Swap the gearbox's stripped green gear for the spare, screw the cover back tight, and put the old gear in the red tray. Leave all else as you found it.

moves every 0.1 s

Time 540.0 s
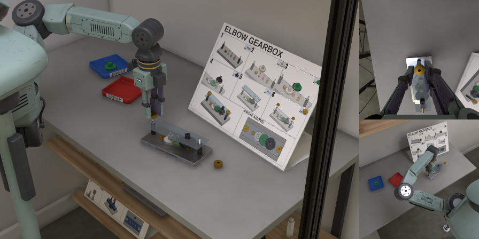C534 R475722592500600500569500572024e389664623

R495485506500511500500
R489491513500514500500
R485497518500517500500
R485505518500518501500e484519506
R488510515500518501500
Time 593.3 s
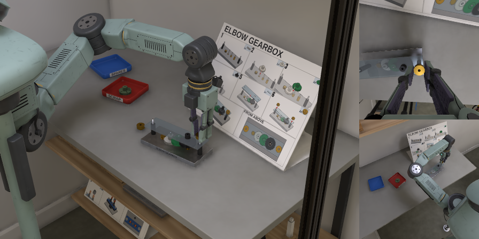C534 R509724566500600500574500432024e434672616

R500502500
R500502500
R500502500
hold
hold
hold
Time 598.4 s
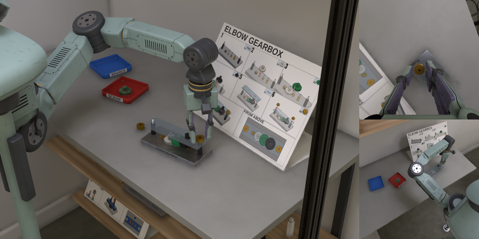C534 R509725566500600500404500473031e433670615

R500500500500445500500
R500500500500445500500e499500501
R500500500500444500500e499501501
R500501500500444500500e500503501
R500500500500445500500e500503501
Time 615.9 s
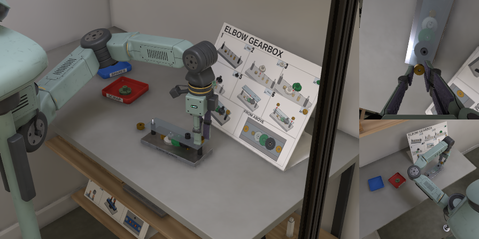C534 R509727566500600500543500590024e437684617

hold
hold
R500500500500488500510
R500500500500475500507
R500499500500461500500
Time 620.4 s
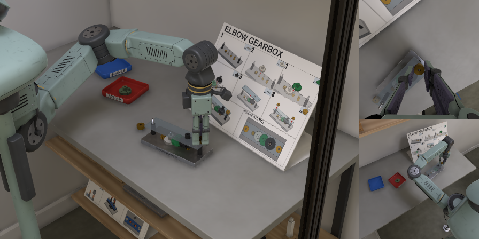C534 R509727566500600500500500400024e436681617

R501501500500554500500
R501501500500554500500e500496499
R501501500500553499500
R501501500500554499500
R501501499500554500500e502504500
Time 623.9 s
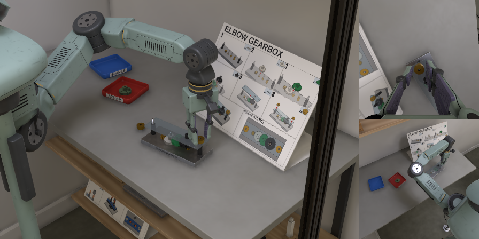C534 R509725566500600500412500453031e433670615

R500498500500470500500
R500499500500484500500
hold
hold
R500491500500498500500
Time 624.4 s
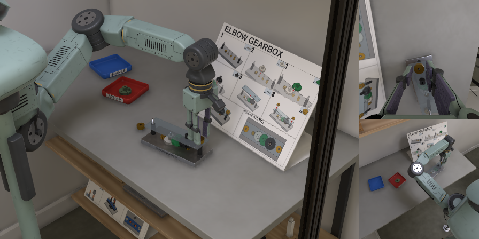C534 R509725566500600500423500436031e433668614

R498483502500495500500e497500501
R484485513500491500500e482501509
R470491526499488500503
R462495534500486500500
R460499535500486500504
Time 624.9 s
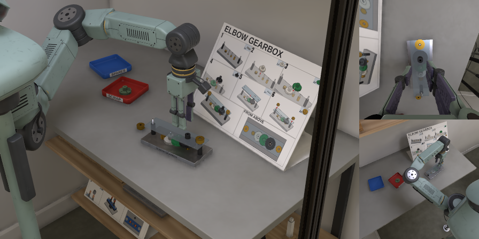C534 R496719577501600500438500422035e420667620

R459500535500486500500
R459501535500486501500
R459500535500486501500
R460502535500485501500
R461508534500484501500
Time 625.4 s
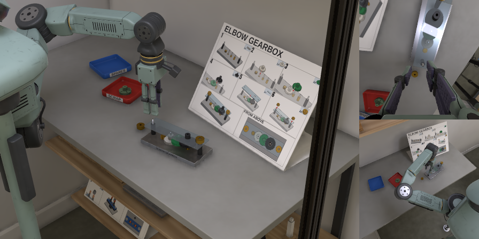C534 R474720596501600500462500408035e391668625

R464517530500483501503
R474528523500483501500
R484535514500485501500
R493532506500490500500
R498522502500495500500
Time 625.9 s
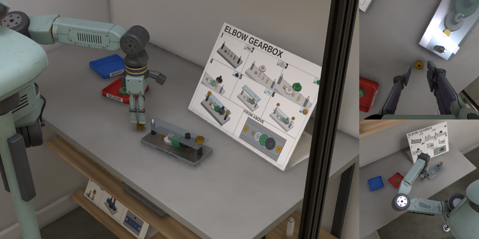C534 R464734605500600499485500401038e376673625

R500510501
R500503500
hold
hold
hold
R500505500
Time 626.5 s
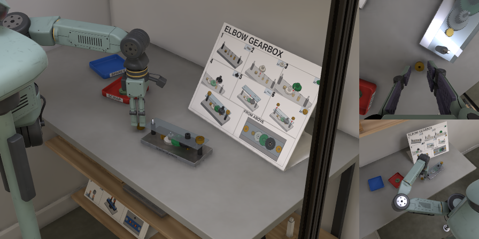C534 R464736605500600500486500401038e376674625

R500511500
R500512500
R500509500500500500476
R500505499
R500503500
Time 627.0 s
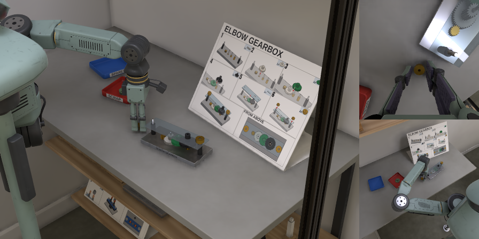C534 R464741605500600500486500401030e376676626

R500502500
hold
hold
hold
hold
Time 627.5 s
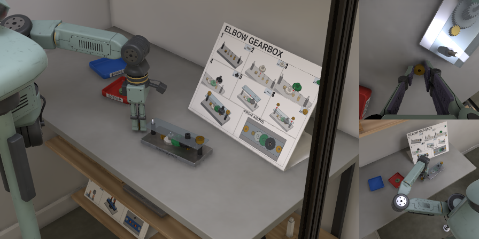C534 R464741605500600500486500401024e376676626

R500493500500499500500
R500485500500497500500
R500477500500492500500
R500473500500487500500
R501471499500484500500
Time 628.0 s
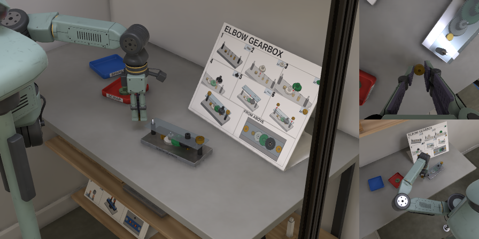C534 R464731605500600500500500400024e376671624

R502471497500483500500e503490497
R504472495500482500500e507499501
R506476494500482500500e509495500
R508480491500482501500e511488497
R510484487500482500500e515492499
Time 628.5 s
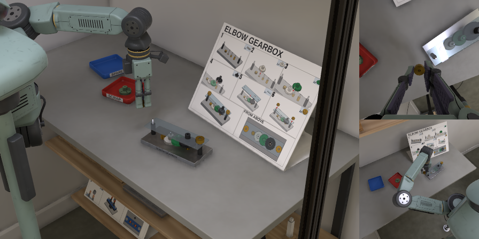C534 R467718601500600500533500406024e379666623

R515490482500482500500e521498502
R518497480500482500500e524498502
R516505482500484500500e522503503
R510510487500486500500e517510505
R505513493500491500500e508511505
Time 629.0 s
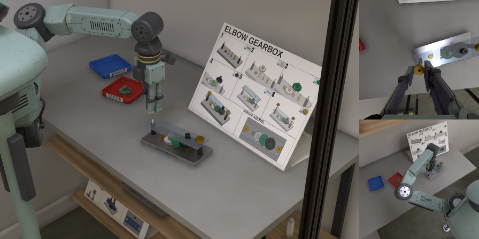C534 R474719592500600500559501420024e390667624

R502512497499495499500
R500507500
R500502501500499500500
R500501500
R500500500
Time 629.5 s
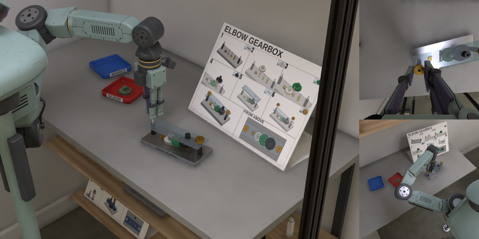C534 R475722592500600500562500421024e391669625

hold
hold
hold
R500502500
R500504500
R500505500
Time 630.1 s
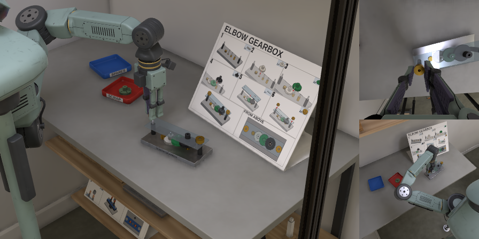C534 R475723592500600500562500421024e391669625

R500504500
R500503500
R500502500
R500502500
R500502500
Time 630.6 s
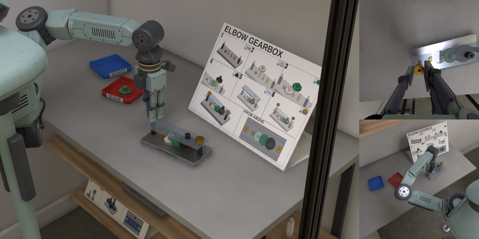C534 R474724592500600500562500421024e391670625

R500502500
hold
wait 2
R500501500
R500503500
R500504500
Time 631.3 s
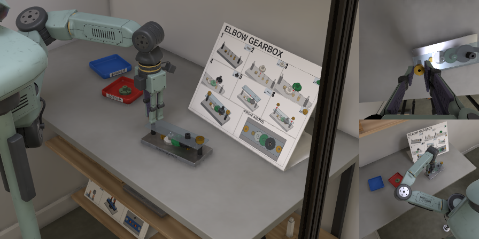C534 R475725592500600500562500421024e391670626

R500504500500502500500
R500502500500511500500
R500501500500523500500
R500501500500538500500
R500501500500549500500
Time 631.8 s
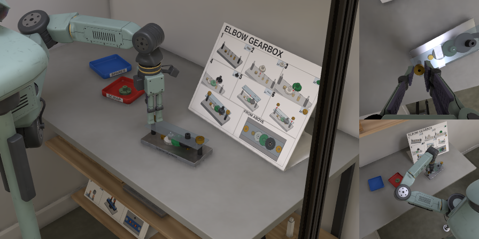C534 R475726592500600500533500406024e392674627

R500501500500554500500
R500501500500555500500e504512503
R500501500500554500500e502504501
R500501500500554500500
R500501500500554500500e500500500
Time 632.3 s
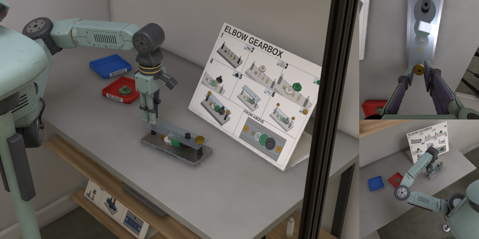C534 R475726592500600500438500421024e393681629

R500501500500555500500
R500501500500553500500e499499500
R500501500500554500500e499496499
R500501500500554500500e500500500
R500501500500554500500e499499500
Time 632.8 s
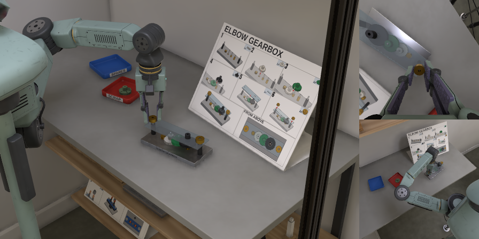C534 R475726592500600500401500510024e393680629

R500501500500555500500
R500501500500555500500e499499500
R500501500500555500500e499499500
R499501500500554500500e499497499
R499501500500554500500e499500500
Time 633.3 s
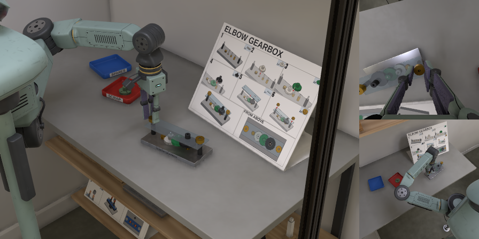C534 R475726592500600500456500590024e393680628

R499501500500553500500
R500501500500544500500
R500501500500532500500
R500501500500517500500
hold
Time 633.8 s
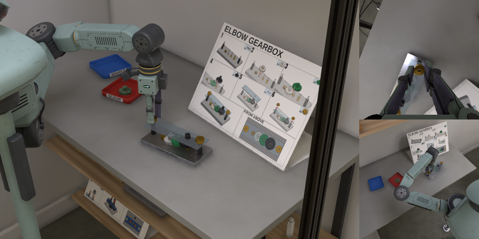C534 R475726592500600500524500597024e395684629

R500501500500501500500
hold
hold
R500500500500488500510
R500500501500474500507
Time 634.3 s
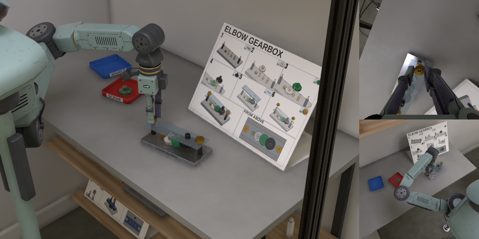C534 R475726592500600500519500598025e394684629

R500500501500460500500e495483496
R500500500500450500500
R500500500500445500500
R500500500500445500500
R500500500500445500500
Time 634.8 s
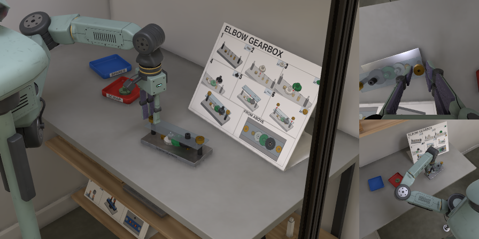C534 R475727592499600500435499576031e392674627

R500499500500445499500
R500499500500445499500e496494498
R500500500500445500500e499500500
R500501500499445500500e500503501
R500500500500445500500e499499500
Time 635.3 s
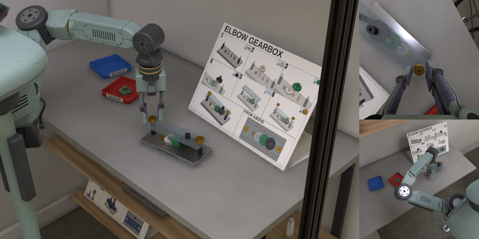C534 R475726592500600500402500483031e391670625

R500499500500444500500e500502501
R500500500500444500500e500498499
R500500500500445500500e500500500
R500500500500445500500e500498499
R500500500500444500500e500502501
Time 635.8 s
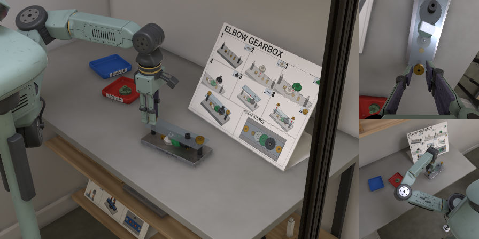C534 R474726592500600500456500410031e390669625

R500500500500444500500e500498499
R500500500500445500500e501501500
R500500500500445500500e500500500
R500500500500444500500e501503501
R500500500500444500500e500498499
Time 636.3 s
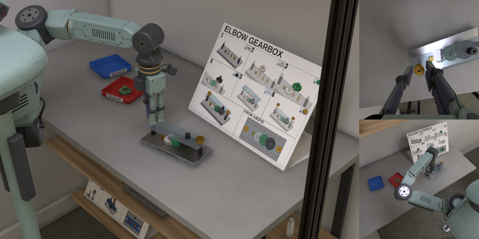C534 R474726592500600500563500422031e390669625

R500500500500444500500e501501500
R500500500500444500500e500498499
R500500500500444500500e501501500
R500500500500444500500e502506502
R500500500500445500500e501503501
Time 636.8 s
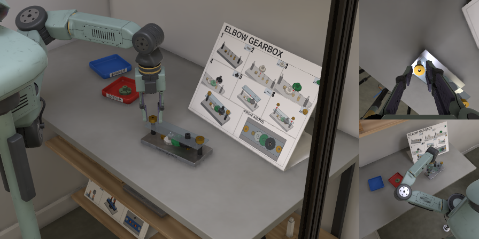C534 R475726592500600500599500515031e391670626

R500500500500447500500
R500500500500456500500
R500500500500469500484
R500500500500495500500e501500500
R500500500500518500500e502511505
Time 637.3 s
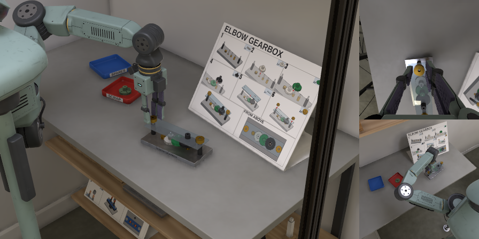C534 R475726592500600500571500570027e390665624

R500500500500538500500
R500500500500550500500
R500500500500555500500
R500500500500556500500e506526508
R500500500500557500500
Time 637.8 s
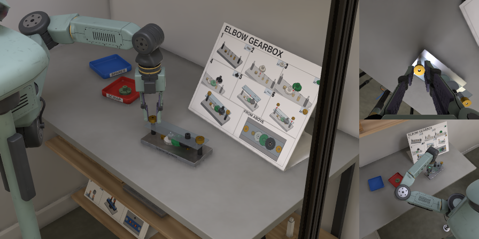C534 R475726592500600500599500489024e392676628

R500500500500555500500e504516504
R500500500500556500500e502502500
R500500500500556501500
R500500500500555500500e500498499
R500500500500555500500
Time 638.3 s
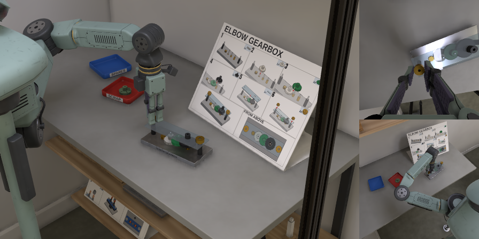C534 R475726592500600500542500409024e393680629

R500500500500556500500e499499500
R500500500500556500500e500496499
R500500500500555500500e501500500
R500500500500555500500e500500500
R500500500500555500500
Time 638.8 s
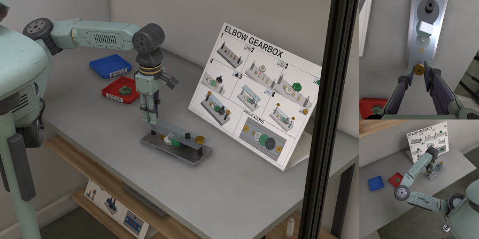C534 R475726592500600500443500418024e393680629

R500500500500555500500e500497499
R500500500500557500500
R500500500500556500500e500499500
R500500500500555500500e500496499
R500500500500555500500e500500500
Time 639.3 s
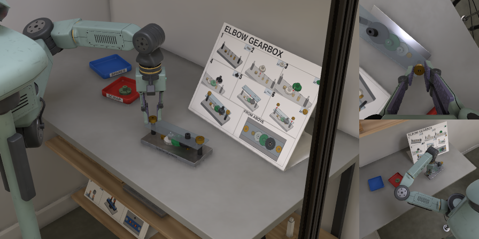C534 R475726592500600500400500506024e393680629

R500500500500557500500e499499500
R500500500500555500500
R500500500500556500500e500496499
R500500500500556500500
R500500500500555499500e502510502
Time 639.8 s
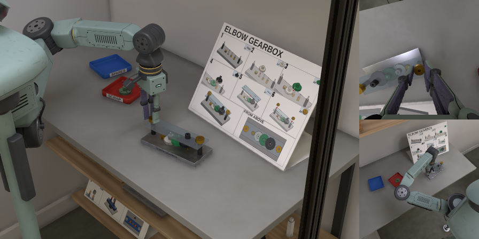C534 R475726592500600500456500590024e394681629

R500500500500554500500
R500500500500544500500
R500500500500532500500
R500500500500517500500
hold
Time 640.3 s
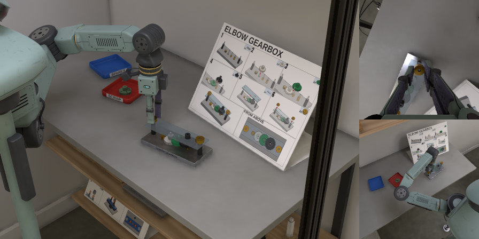C534 R475726592500600500523500597024e396687630

hold
hold
R500500500500489500510
R500500500500475500507
R500500500500461500500
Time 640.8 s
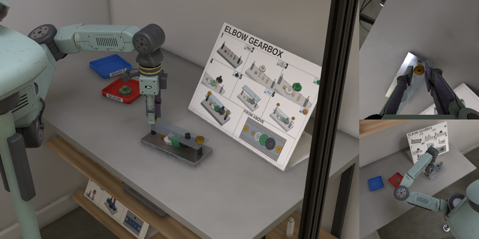C534 R475727592500600500507500600030e395685630

R500500500500451500500
R500500500500445500500
R500500500500444499500
R500500500500445499500
R500500501500445500500e493477493
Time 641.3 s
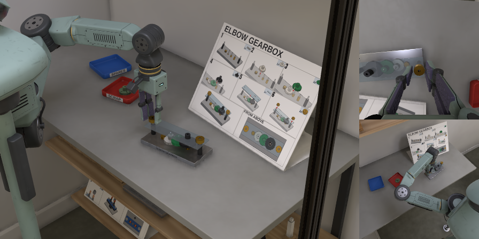C534 R475727592500600500420500560031e392676627

R500500500500445500500
R500499500500445500500e497491497
R500499500499445500500e498497499
R500500500499444499500e498500500
R500500500500444500500e499497499
